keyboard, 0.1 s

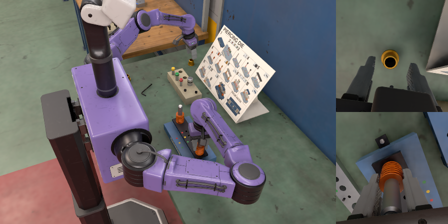R 123 977 767, 1 100 1, -99 1 -14, 35. L 129 1005 1443, 19 98 7, 39 -1 -92, 52. Base. Camera 1077, 0 71 70, 100 1 0

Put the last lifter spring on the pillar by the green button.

R> z17 L> f8 w1
